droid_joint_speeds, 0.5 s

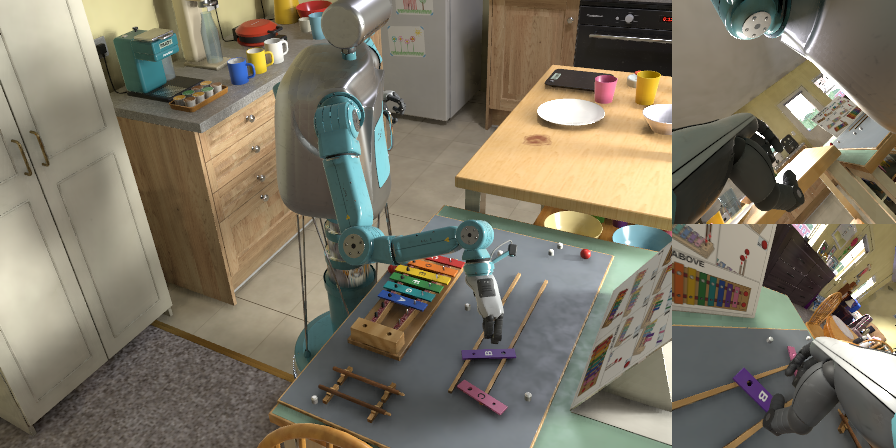R joints 17 35 14 93 -1 -95 60, 428 -583 78, 0 1 -100, 20 -98 -1, 19, tips 17 23 106, 17 71 108, 6 43 74. L joints -58 5 54 127 139 -76 -98, 159 321 182, 59 -49 -64, -49 41 -76, 19, tips 16 -23 106, 17 -71 108, 7 -44 74. Torso joints 328. Base. Camera 368 -1693 1098, -19 82 -54, 98 17 -9

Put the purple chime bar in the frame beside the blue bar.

[0.07, -0.04, -0.05, -0.14, -0.08, 0.03, 0.09, 0.80, 0.000, 0.000, 0.000, 0.000, 0.000, 0.000, 0.000, 0.000, 0.000, 0.00, 0.00, 0.00, 0.00, 0.00, 0.00, 0.00, 0.80, 0.000, 0.000, 0.000, 0.000, 0.000, 0.000, 0.000, 0.000, 0.000, 0.000, 0.000, 0.000, 0.000]
